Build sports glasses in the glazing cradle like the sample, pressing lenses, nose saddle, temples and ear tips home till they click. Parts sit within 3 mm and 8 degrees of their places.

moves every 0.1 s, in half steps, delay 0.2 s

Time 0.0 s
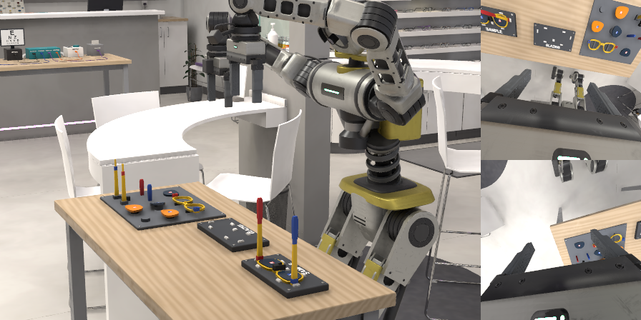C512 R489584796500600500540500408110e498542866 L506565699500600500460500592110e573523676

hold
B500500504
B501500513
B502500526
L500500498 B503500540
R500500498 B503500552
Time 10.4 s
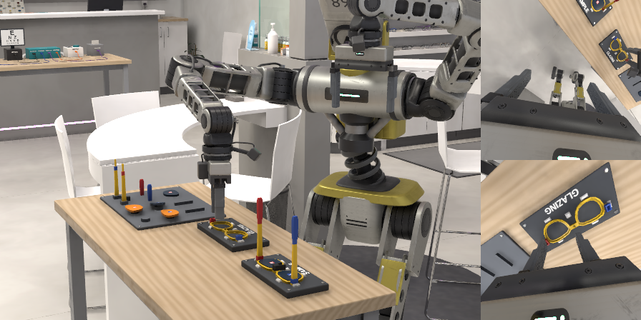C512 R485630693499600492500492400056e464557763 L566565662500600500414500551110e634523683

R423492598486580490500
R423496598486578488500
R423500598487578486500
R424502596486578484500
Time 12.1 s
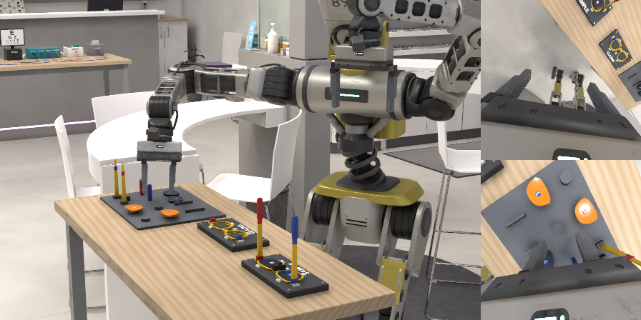C512 R450632737497595468401492485056e462571826 L566565662500600500414500551110e634523683

R522482528523500498500
R534488544532498498500
R541500552535498499500
R536510544532498498500
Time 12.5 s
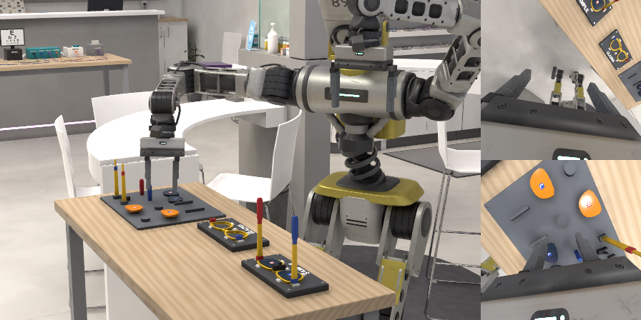C512 R454629742499598481401496484056e461570825 L566565662500600500414500551110e634523683

R525518531523500498500
R512520518515500498500
R504516507
hold
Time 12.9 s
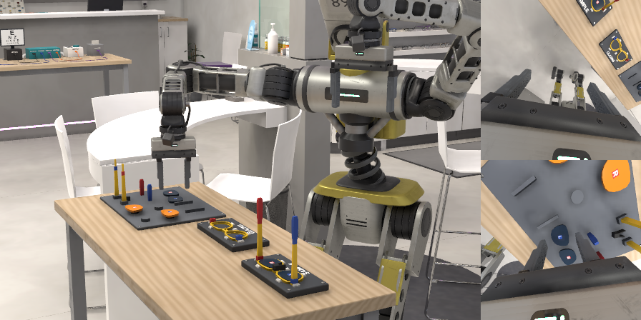C512 R460633750500600500401500483056e460569822 L566565662500600500414500551110e634523683

R500504500
hold
hold
hold
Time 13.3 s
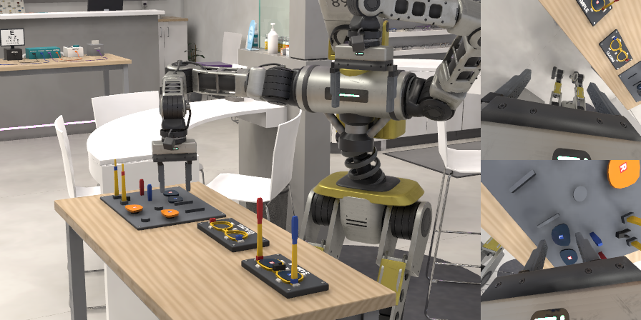C512 R460634750500600500401500483056e460569822 L566565662500600500414500551110e634523683

R500514500e498492493 Le498500500
R500528500501498502500e496494491
R499526498
R502518500500500500500
R500508500
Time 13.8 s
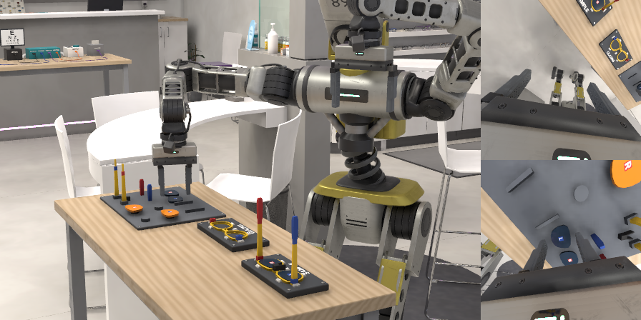C512 R460638750499600501402500482056e459569820 L566565662500600500414500551110e634523683

R500504500
hold
hold
hold
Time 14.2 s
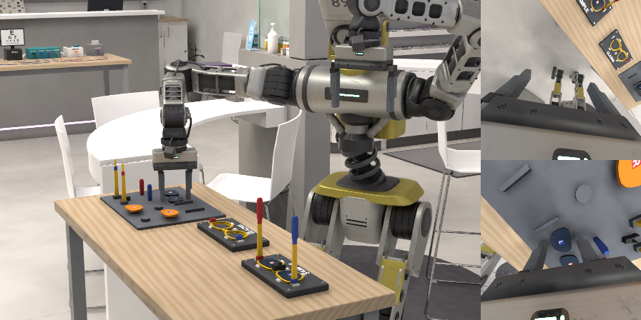C512 R460639750500600500401500483056e459569820 L566565662500600500414500551110e634523683

R500500500500500500481
hold
hold
hold
hold
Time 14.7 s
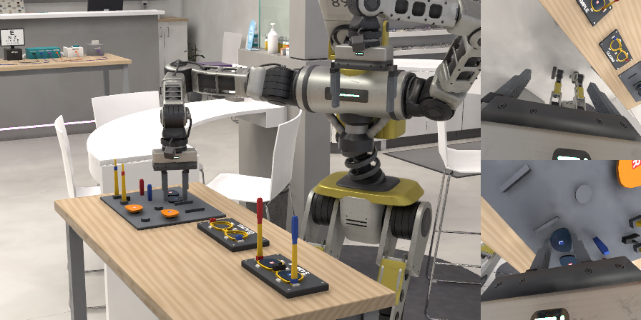C512 R460639750500600500401500483039e459569820 L566565662500600500414500551110e634523683

hold
R503478495500498500500
R510458484500496500500
R528454445500492500500
R548462407500490500500
R558472385500488500500
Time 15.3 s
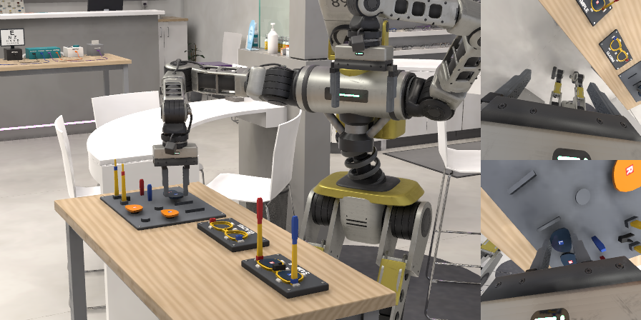C512 R462633747500600500402500481039e458566816 L566565662500600500414500551110e634523683

R561480381500488500500
R563488382500488500500
R564494380500490500500
R564498380500490500500
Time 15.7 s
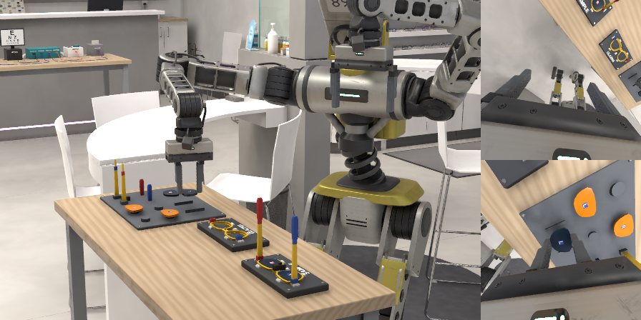C512 R474628723499600500404499472039e457558787 L566565662500600500414500551110e634523683

R562500379498488500500
R561502381498488500500
R560506385498488500500
R552510400498490500500
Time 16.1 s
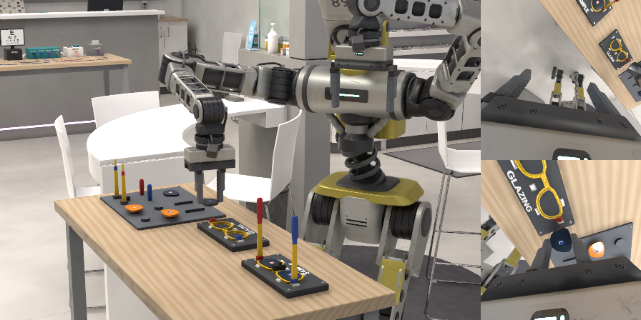C512 R489628694500600501407500464039e465558760 L566565662500600500414500551110e634523683

R539512419498492500500
R527512441498492500500
R519514457498494501500
R510516478500496502500
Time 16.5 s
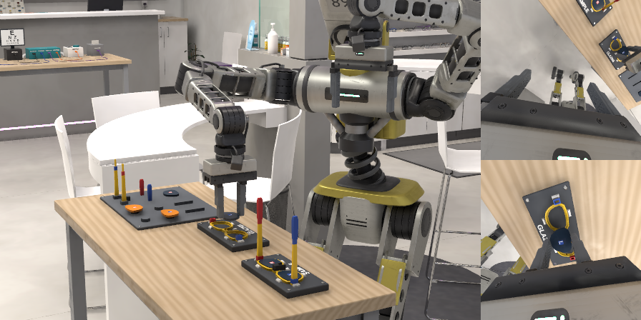C512 R498630677500600501409500458039e477562743 L566565662500600500414500551110e634523683

R502514490
R499510498498498500500
R498506500
hold
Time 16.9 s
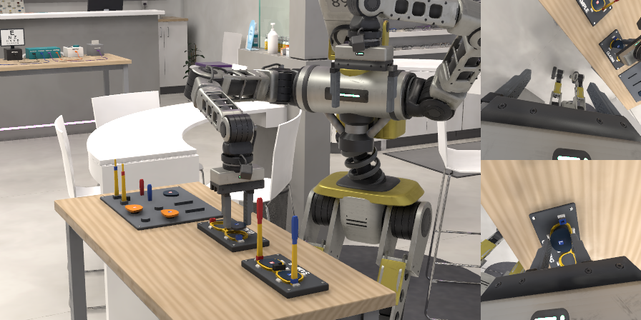C512 R501633673500600500410500456039e480564740 L566565662500600500414500551110e634523683

hold
hold
R498510500
R498518500501500502500
R500518500e505502497
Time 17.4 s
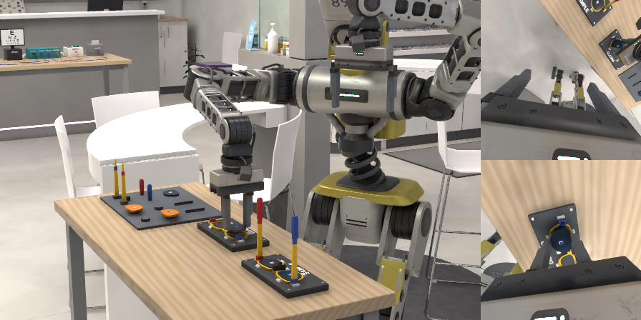C512 R500634673500600500411500455039e480565741 L566565662500600500414500551110e634523683

R500512500500500500500e503500497
R500508500
R500504500
hold
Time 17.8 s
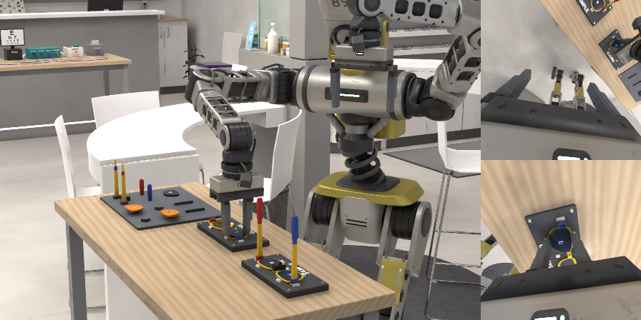C512 R500637673499600500411499455039e480565740 L566565662500600500414500551110e634523683

hold
R500502500500500500507
hold
hold
hold
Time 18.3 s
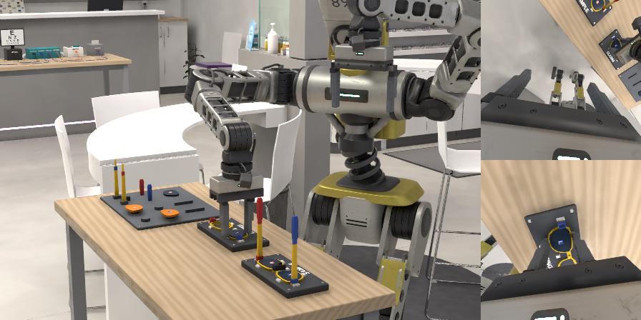C512 R500637673499600500411499455046e480565740 L566565662500600500414500551110e634523683

R500500500
R500494500
R500492500
hold
R500498500
hold
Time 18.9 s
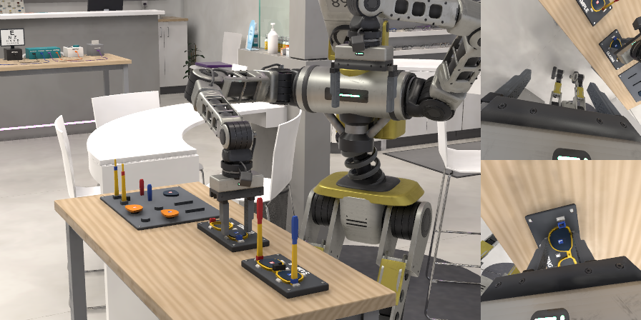C512 R500636673499600500411499455046e480565740 L566565662500600500414500551110e634523683

hold
R500500502500500500468
R499500504
R498502501
R498506500
R500514500
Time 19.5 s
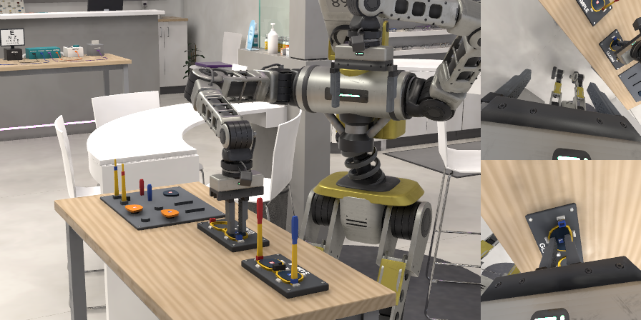C512 R500636673499600500411499455014e480565740 L566565662500600500414500551110e634523683

R500520500
R500530500
R500540500
R500542502
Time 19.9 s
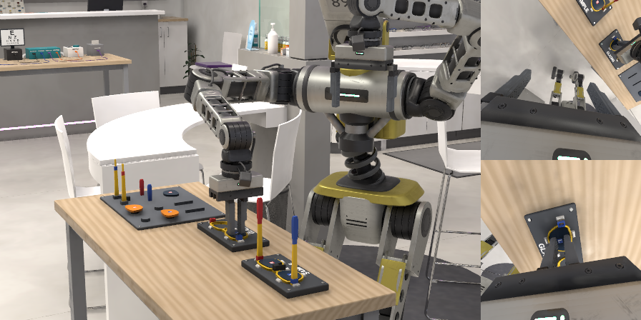C512 R500636673499600499411499455014e480565740 L566565662500600500414500551110e634523683

R500538502
R500528500
R500516500
R500506500
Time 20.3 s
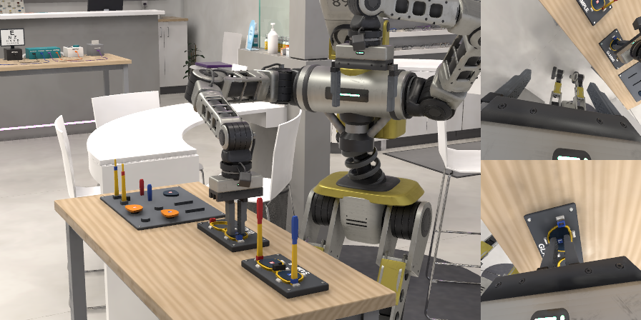C512 R500637673500600500411499455014e480566740 L566565662500600500414500551110e634523683

R500498500
R500496500
hold
hold
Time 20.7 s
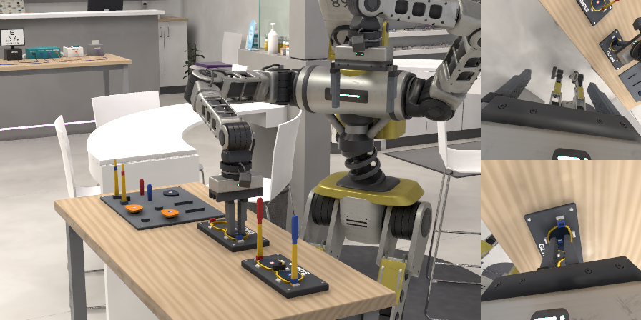C512 R500636673500600500411500455014e480565740 L566565662500600500414500551110e634523683

R500500500
R500498500500502500540
R500488502500512500540
R496476509500524500524
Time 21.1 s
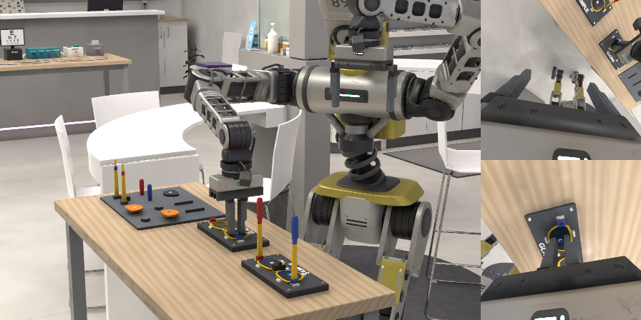C512 R500636673499600500411499455016e480565740 L566565662500600500414500551110e634523683

R486470530500550500500
R475472551500572500500
R466476570500582500500
R461482581500586500500e450468574
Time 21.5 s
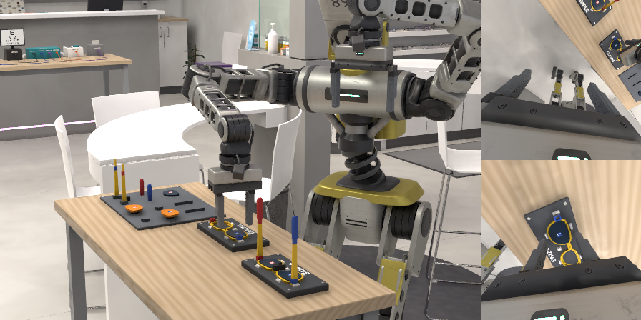C512 R498631677499600500402499481055e475560746 L566565662500600500414500551110e634523683

R459486589500586500500e453470581
R456488592500586500500e457474586
R454492593500586500500
R453494595500586498500
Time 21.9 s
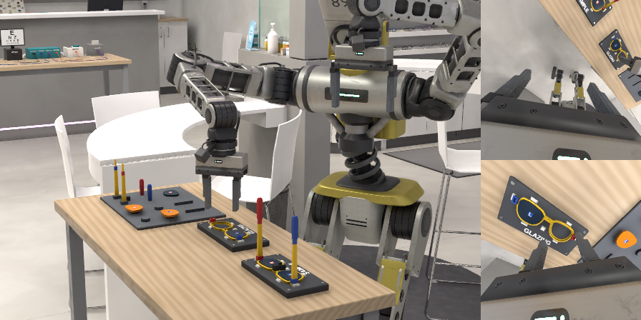C512 R489627695499600499409499542055e465554763 L566565662500600500414500551110e634523683

R453496597500586498500
R452498599502586500500
R452500599502584500500
R452502599502584500500
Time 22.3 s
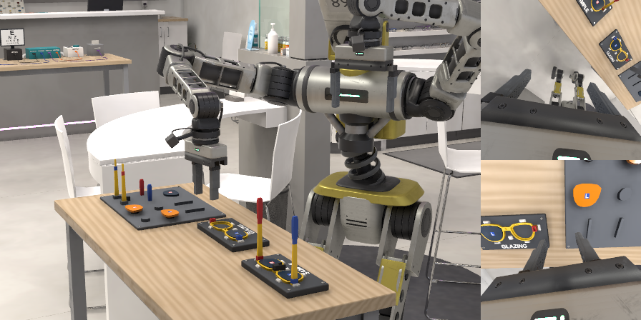C512 R479626716500600499453501588055e458554786 L566565662500600500414500551110e634523683

R454504598500586500500
R455504596500586500500
R454506593502584500500
R455510590502584500500
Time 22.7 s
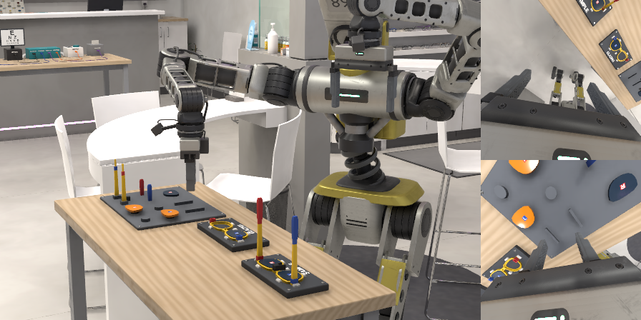C512 R469626737499600499514501599055e457561811 L566565662500600500414500551110e634523683

R458512584500586500500
R461514579500584500500
R470516562502572499500
R478516544502556499500
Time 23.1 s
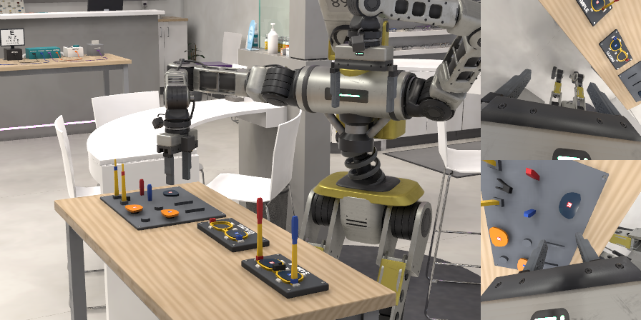C512 R459629758500600499575501566055e464573830 L566565662500600500414500551110e634523683

R487514526502542500500
R493514513500532502500
R497512505500518500500
R500510502500508500500
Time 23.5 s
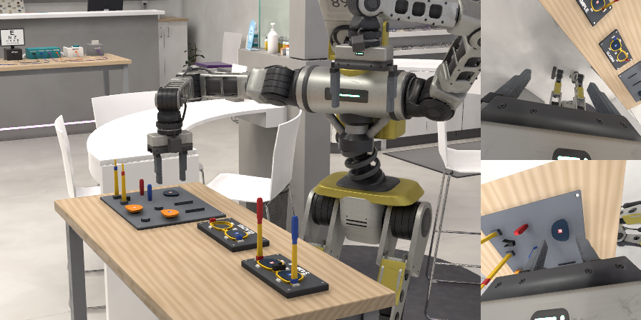C512 R456631764500600500592500539055e467576836 L566565662500600500414500551110e634523683

R500508500500504500500
hold
hold
hold
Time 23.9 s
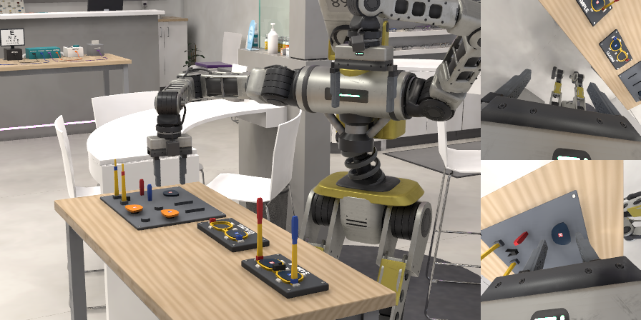C512 R456633765500600500595500532055e467576836 L566565662500600500414500551110e634523683

R500516498
R500528498
R500526500
R500516500
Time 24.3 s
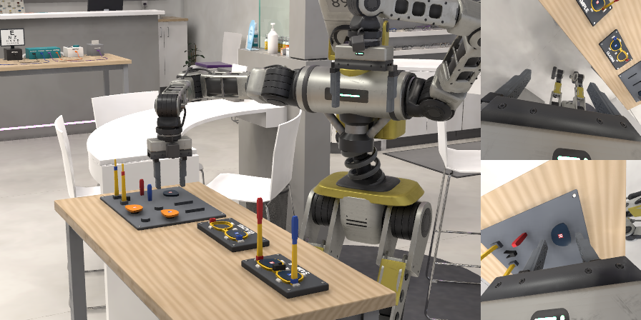C512 R456637765500600500595500532055e467576836 L566565662500600500414500551110e634523683

R500510500
R500506500
hold
hold
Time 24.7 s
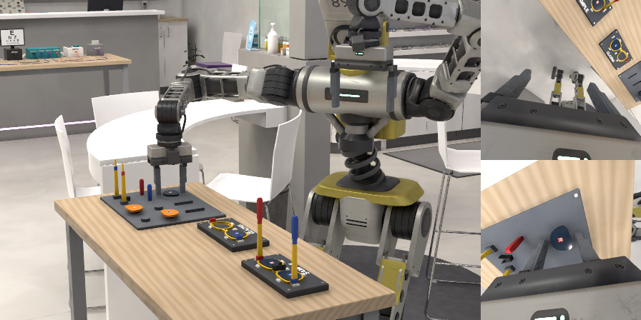C512 R456639764500600500595500533055e467576835 L566565662500600500414500551110e634523683

hold
R500500500500500500482
hold
hold
hold
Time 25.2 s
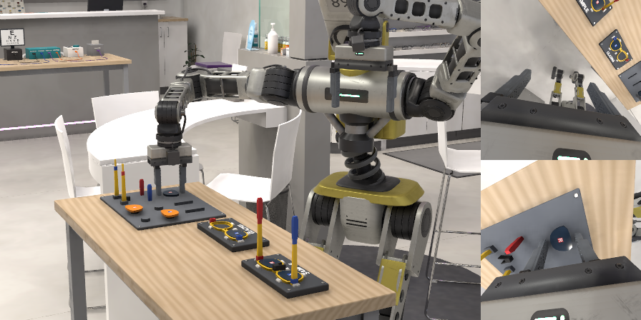C512 R456639764500600500595500533039e467576835 L566565662500600500414500551110e634523683

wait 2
R500482498500494500500
R501468494500482500500
R509464480500456500500
R520470462500428500500
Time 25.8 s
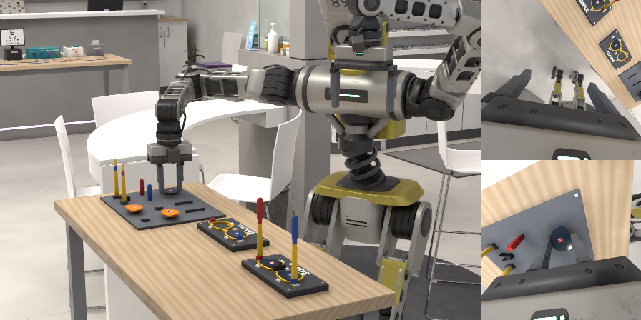C512 R456635764500600500591500542039e467576835 L566565662500600500414500551110e634523683

R526476445500416500500
R531482436500414500500
R532486430500414500500
R535488426500414500500
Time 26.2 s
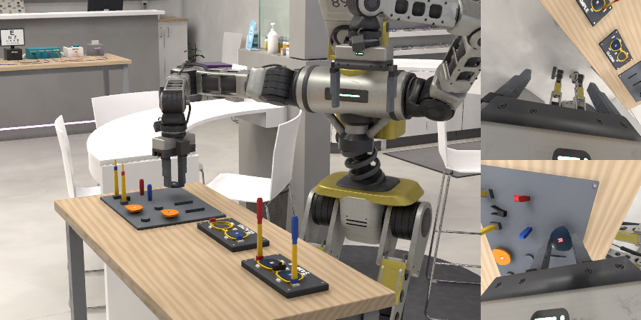C512 R462630751500600500550500587039e461570825 L566565662500600500414500551110e634523683

R538490423500414500500e479460414
R539492421500414500500
R537494419500414500500
R539498419498414500500
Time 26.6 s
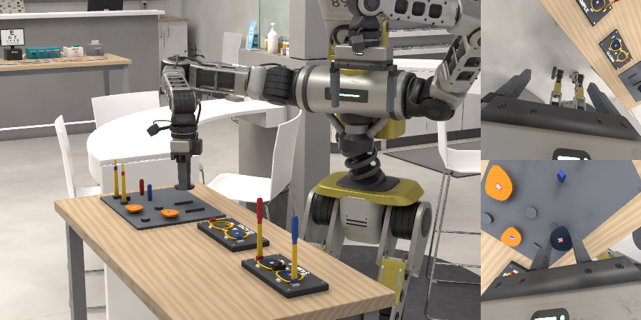C512 R470628735500600501488499599039e457562807 L566565662500600500414500551110e634523683

R539498419498414500500
R539498419500414500500e509482409
R537500419500414500500e515484409
R537500421498414500500
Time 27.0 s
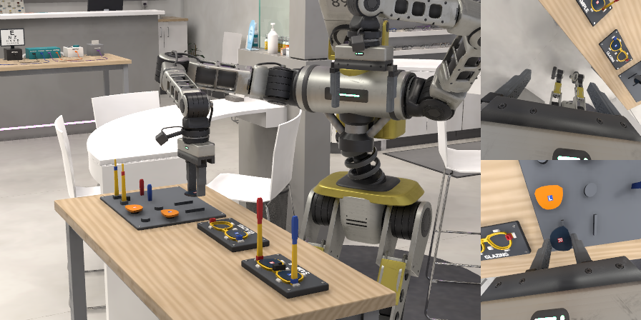C512 R477628719500600501437499578039e457559787 L566565662500600500414500551110e634523683

R536504423498414500500
R535506426500414500500
R534508430500414500500
R531510436500416500500
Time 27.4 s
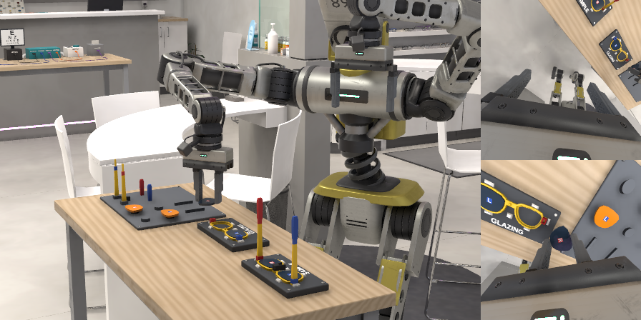C512 R486629701500600501401500517039e461558769 L566565662500600500414500551110e634523683

R523510450498428500500
R517510465498442500500
R510510478498456500500e512502478
R505510487500468500500
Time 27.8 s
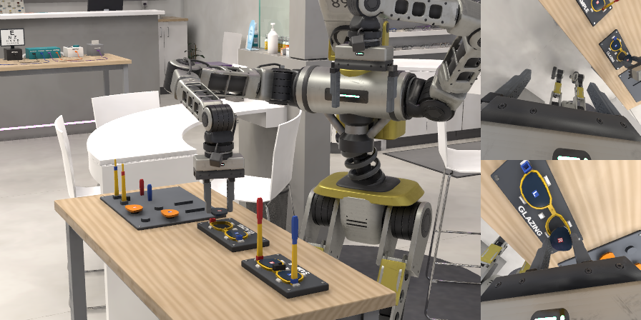C512 R491630692500600500404500472039e466561758 L566565662500600500414500551110e634523683

R501508494500480500500
R500510500500490500500
R500506500
R500504502
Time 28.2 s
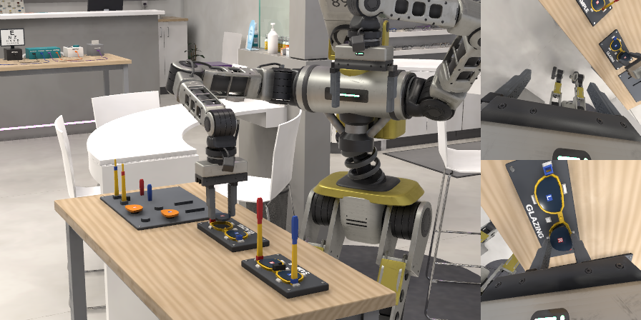C512 R491633690500600500411500455039e467562756 L566565662500600500414500551110e634523683

R500502500
hold
hold
hold
R500510500
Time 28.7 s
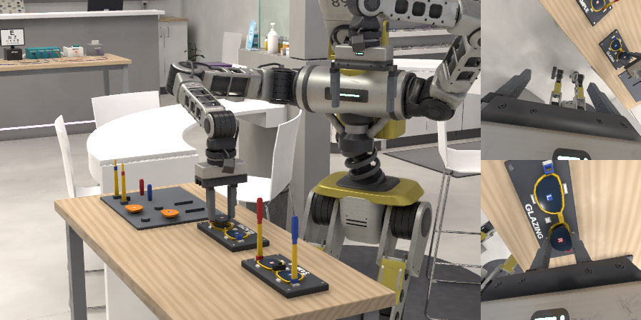C512 R491633690500600500410500456039e467562756 L566565662500600500414500551110e634523683

R501518502
R501518502
R500512500
R498508500
hold
